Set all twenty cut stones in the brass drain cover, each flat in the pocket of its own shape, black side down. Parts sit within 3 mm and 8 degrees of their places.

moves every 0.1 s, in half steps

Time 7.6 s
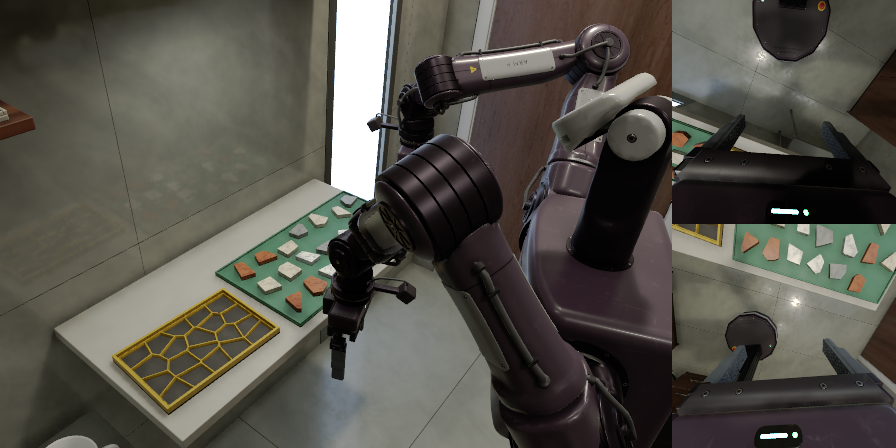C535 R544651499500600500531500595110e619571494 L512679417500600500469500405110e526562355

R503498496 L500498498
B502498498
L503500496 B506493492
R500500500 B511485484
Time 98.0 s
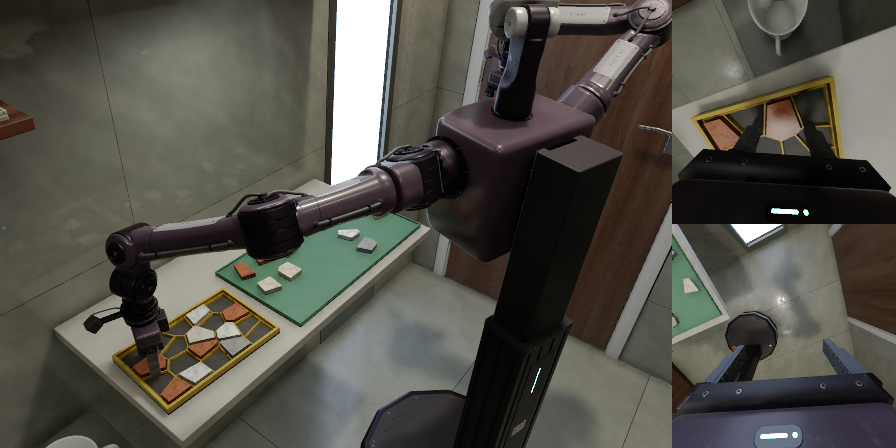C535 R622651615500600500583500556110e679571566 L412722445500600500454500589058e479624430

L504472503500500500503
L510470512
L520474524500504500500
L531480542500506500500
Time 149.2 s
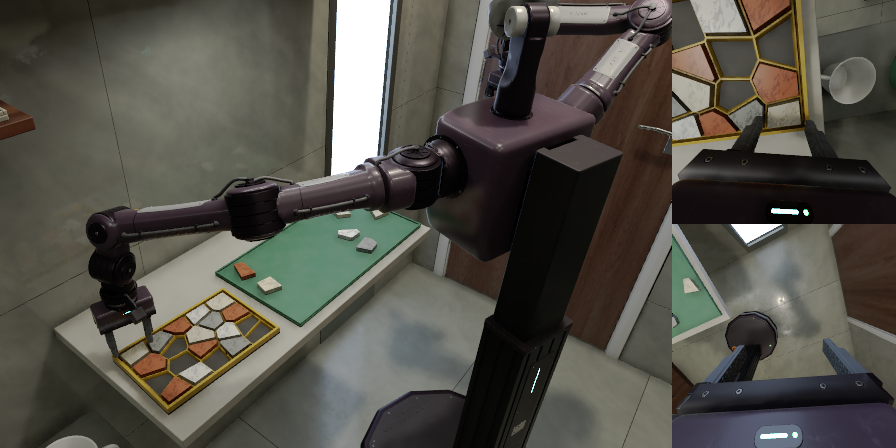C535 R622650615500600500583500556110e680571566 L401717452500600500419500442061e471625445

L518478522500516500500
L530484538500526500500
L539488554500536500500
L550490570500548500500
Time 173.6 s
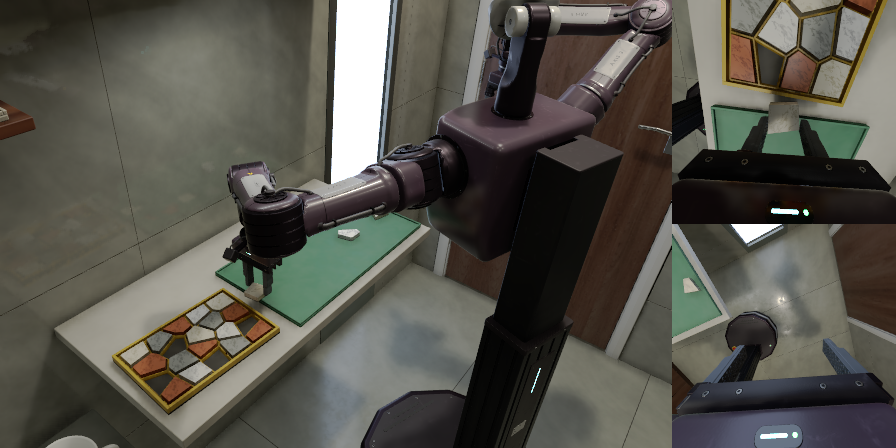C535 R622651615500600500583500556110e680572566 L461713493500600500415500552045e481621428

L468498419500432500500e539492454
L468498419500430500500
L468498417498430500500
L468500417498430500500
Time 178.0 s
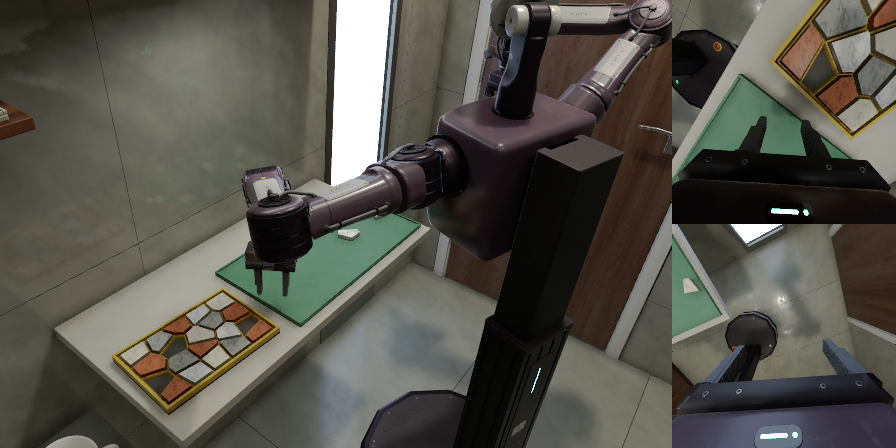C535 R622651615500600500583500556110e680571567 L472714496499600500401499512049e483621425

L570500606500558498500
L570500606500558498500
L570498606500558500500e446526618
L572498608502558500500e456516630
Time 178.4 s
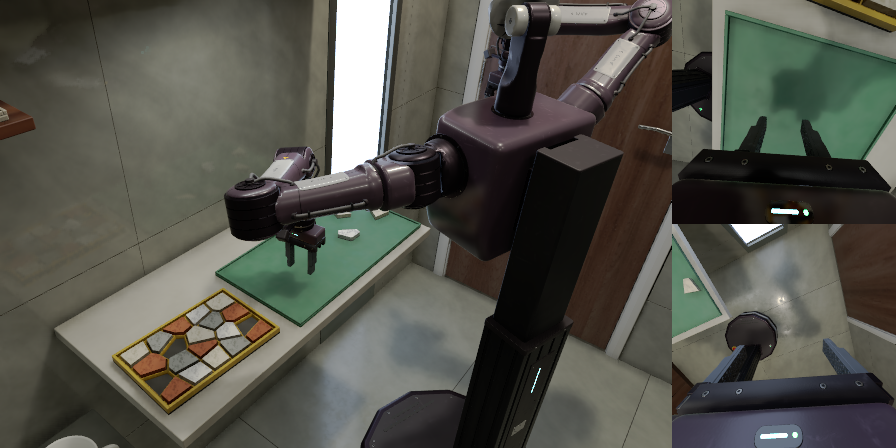C535 R622651615500600500583500556110e680571567 L487714520500600500416500554049e470627448

L572498606502558500500e468494643
L572500606500558500500e481474653
Re498500502 L568500606500558500500e498454656
L567502601500556500500e516460647
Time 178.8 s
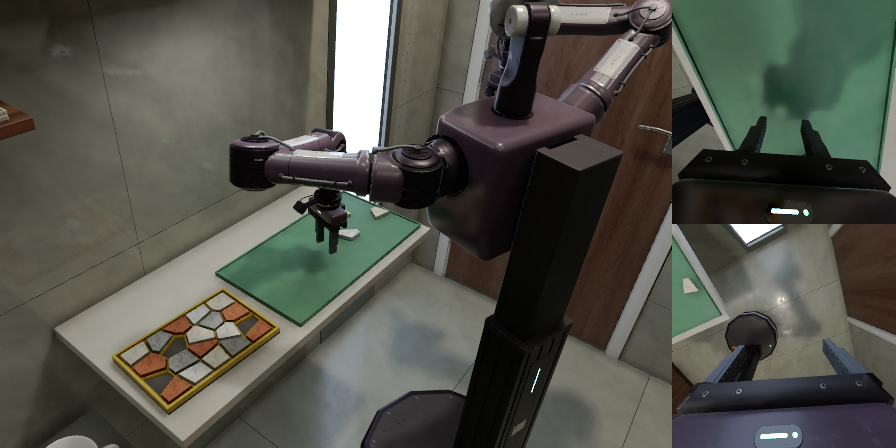C535 R622651615500600500583500556110e680571566 L503715544500600500447500585049e466623481

L562504595500552500500e528480629
L555506581500546498500e532496603
L546506569502538498500e529500578
L534506549502528500500e524502557
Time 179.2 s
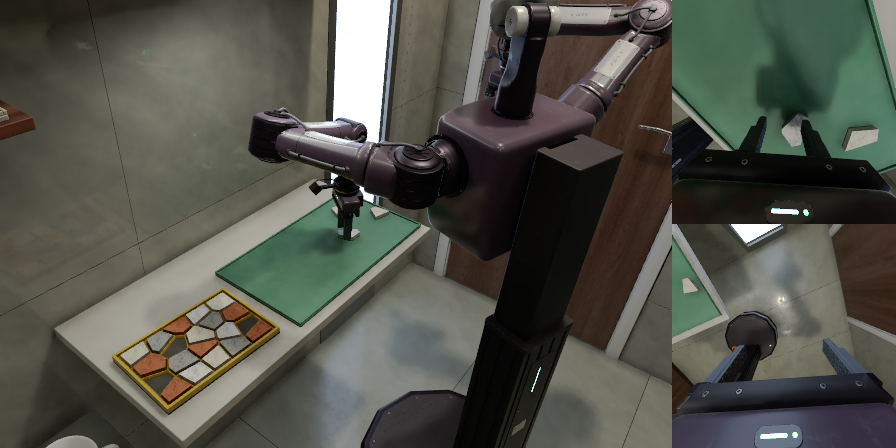C535 R623651616500600500583500556110e680572566 L514716561500600500478500597049e473620505

L525504533502520500500
L513504517502512500500
L506502509
hold
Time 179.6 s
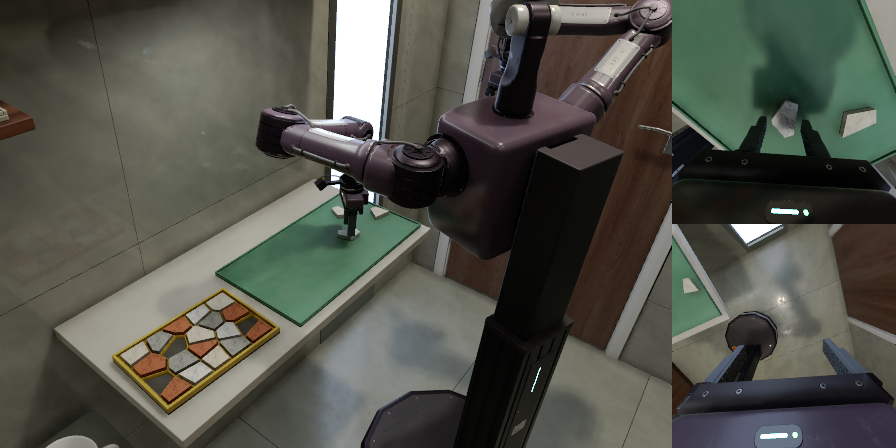C535 R623651615500600500583500556110e680571566 L517717565500600500485500599049e476620511

L500500498500500498500
hold
L498498498500500500500
L498500498
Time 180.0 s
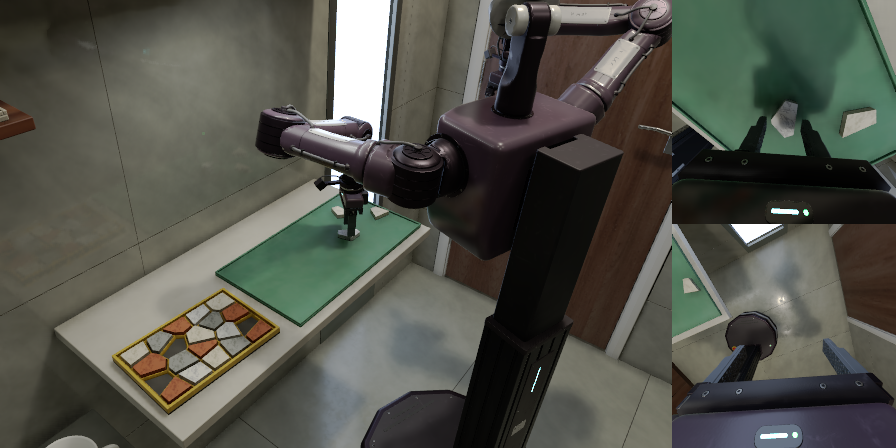C535 R623651615500600500583500556110e680571566 L517717565500600500485500599049e476620511

L501510496
L501518496
L499516496
L498512498
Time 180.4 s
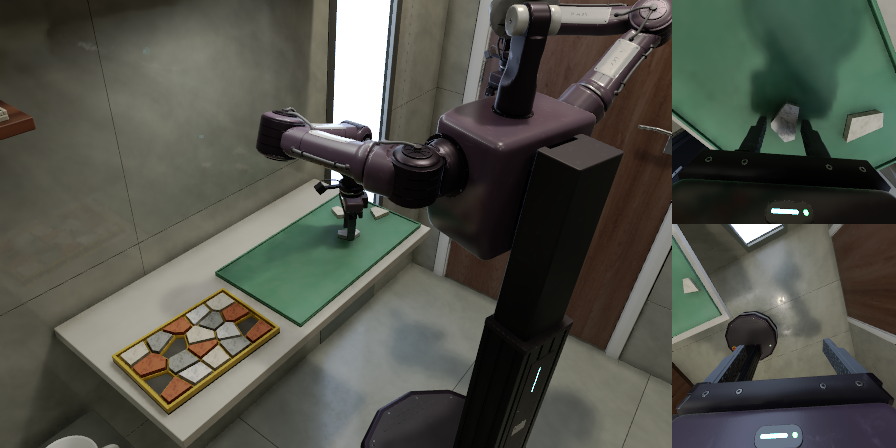C535 R623651616500600500583500556110e680571566 L517721565500600500485500599049e476622511

hold
hold
L500498498500500500480
hold
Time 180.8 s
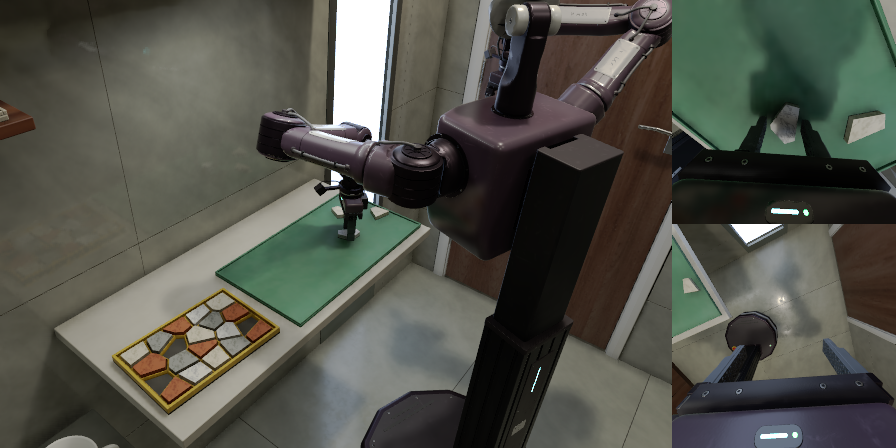C535 R623651615500600500583500556110e680571566 L517721565500600500485500599049e476623511

hold
hold
hold
hold
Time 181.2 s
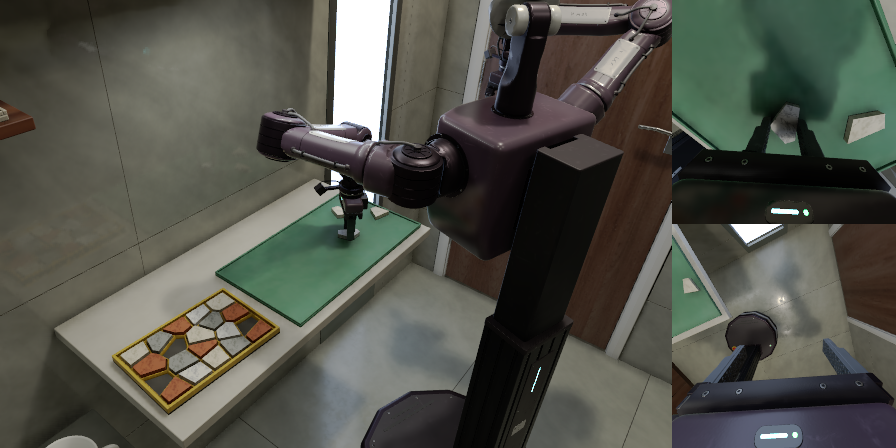C535 R623651616500600500583500556110e680571566 L517721565500600500485500599038e476622511

hold
hold
hold
hold
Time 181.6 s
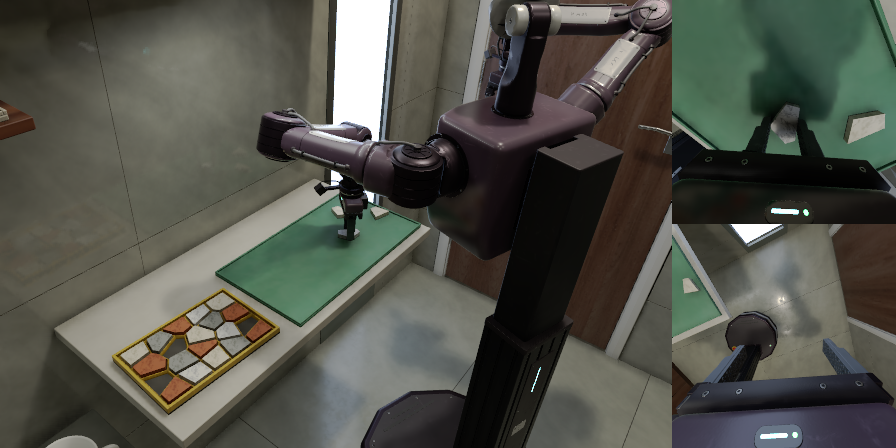C535 R623651616500600500583500556110e680571566 L517721565500600500485500599037e476622511

L499498496
hold
hold
hold
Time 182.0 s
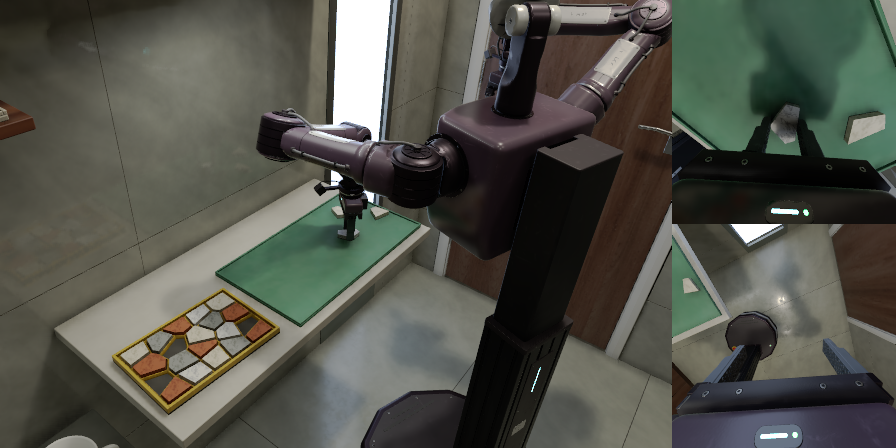C535 R623651615500600500583500556110e680571566 L517721565500600500485500599037e476622511

L498486498
L497472495
L490468486502498500500
L482472474500494500500
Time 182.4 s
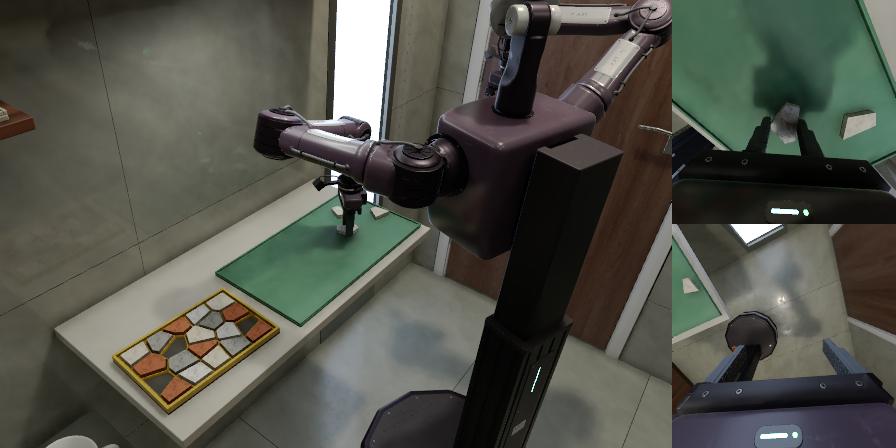C535 R623651616500600500583500556110e680571566 L516717564500600500484500599037e475620509

L469478460500490500500
L455484445500486500500
L441490431500480500500e472490420
L431494419500476500500
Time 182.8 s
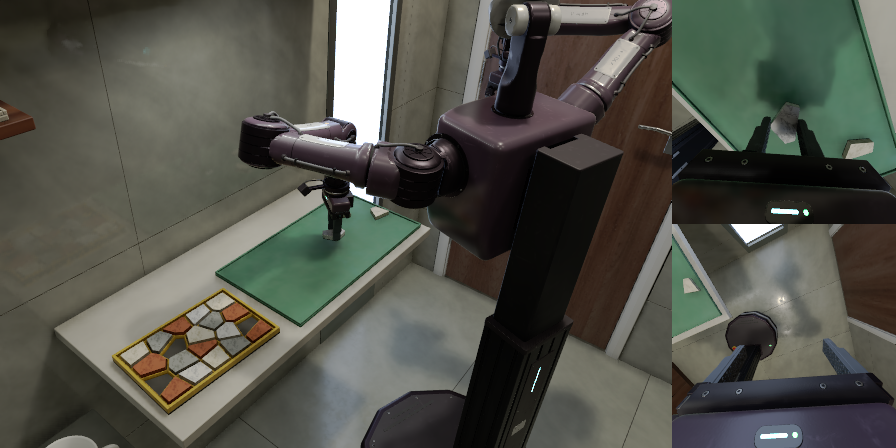C535 R623651616500600500583500556110e680571566 L504713551500600500471500596037e469618495

L425498411500474500500
L421498407500474500500
L420498404500474500500
L419500406498474500500
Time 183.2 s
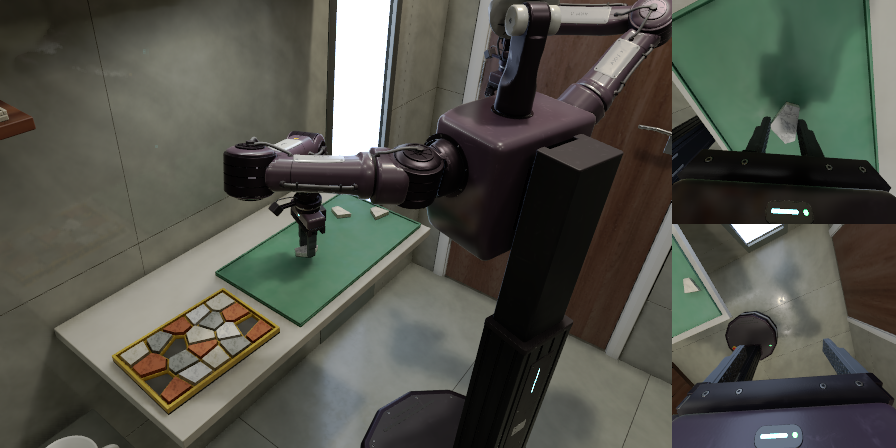C535 R622651615500600500583500557110e680571566 L487713531500600501453499588037e466619467

L421500407498474500500
L421498407500472502500
L421498407500472502500
L421498407500474500500
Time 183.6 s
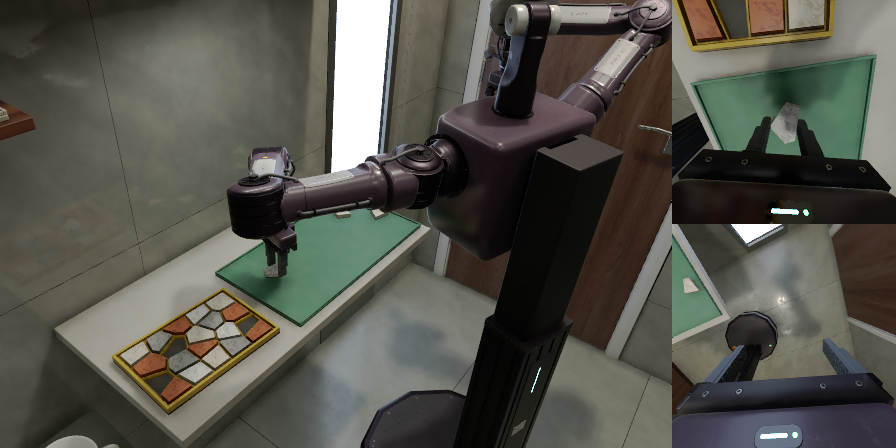C535 R622651615500600500583500556110e680571567 L469713510500600500436500576037e472622443

L421500407500474500500
L421500407500472502500
L421498407498472502500e537514450
L421498407498474500500e533518461
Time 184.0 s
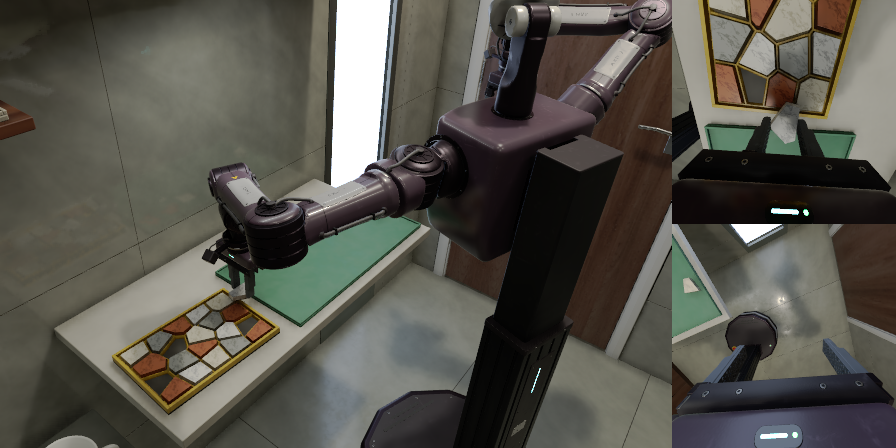C535 R622651615500600500583500556110e680572566 L451713490500600500421500562037e481625427

L423500409500474500500e524506470
L423502409500472502500e516492480
L425504409498474502500e508492491
L427504418500476502500e500494498
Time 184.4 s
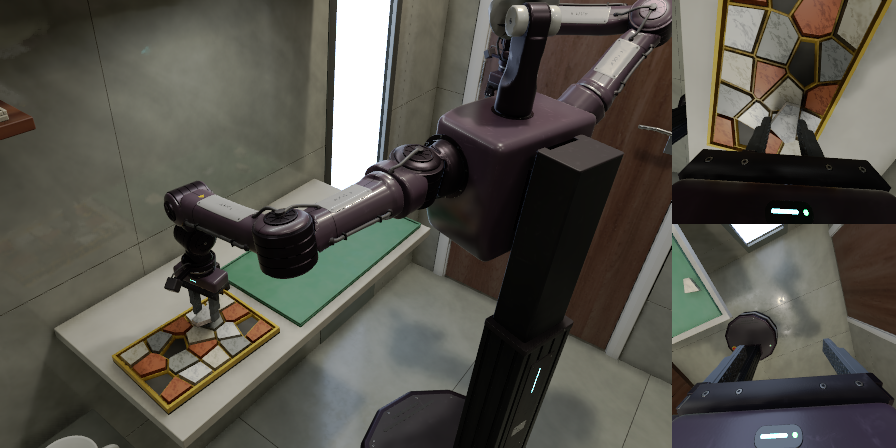C535 R622650615500600500583500556110e680571567 L434714470500600500411500545037e485625423

L438506428500480502500
L450508440500482502500
L463508457500486502500
L475506469500492500500
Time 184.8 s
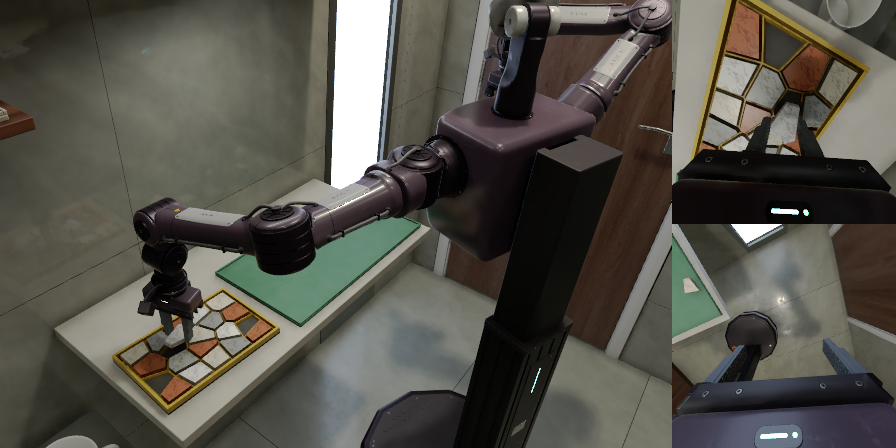C535 R622650615500600500583500557110e680571567 L424716459500600500406500534037e484625424

L487502481500496500500
L496498491
L501498496500498502500
L502498498
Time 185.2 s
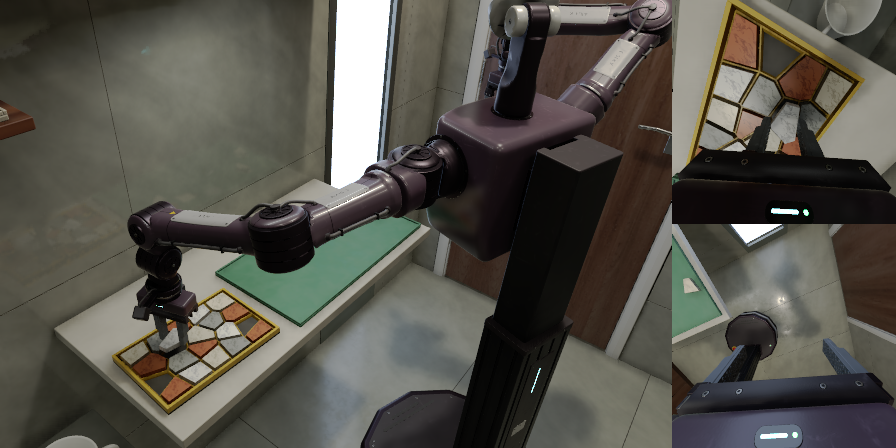C535 R622651615500600500583500556110e680571567 L421717456500600500405500532037e484625424

hold
hold
hold
hold
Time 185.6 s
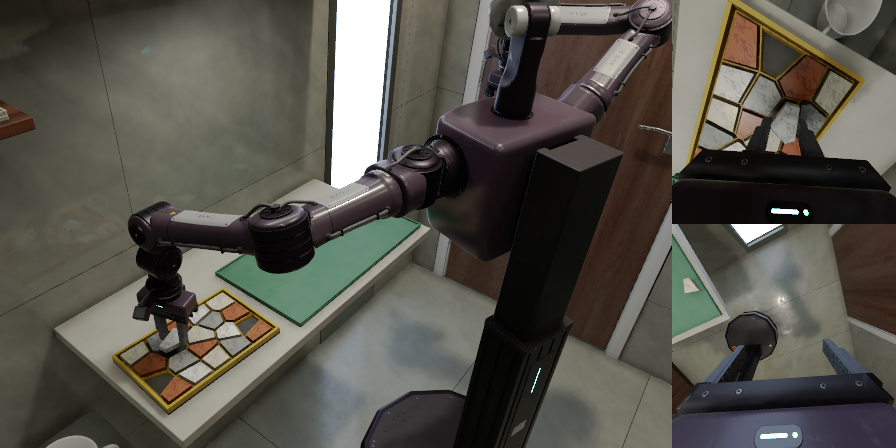C535 R622650615500600500583500556110e680571567 L421717456500600500405499532037e484625424

L504496503
L506496503
hold
hold
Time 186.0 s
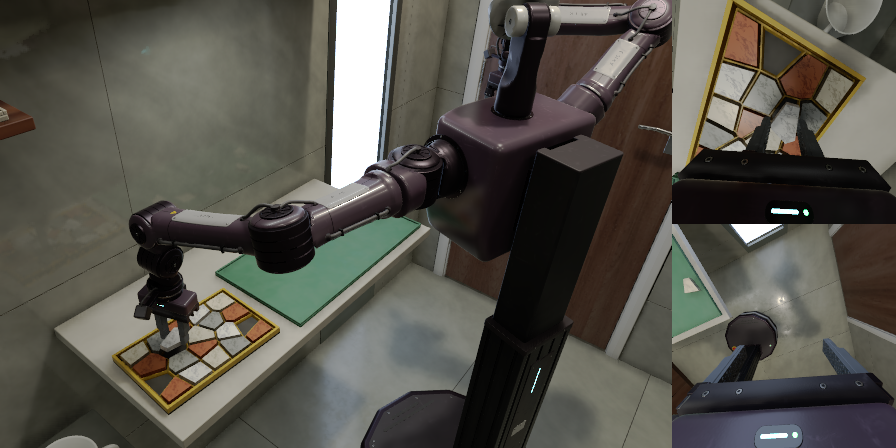C535 R622651615500600500583500556110e680571567 L422716457500600500405499532037e484625424

hold
L502506498
L502516498
L502516500
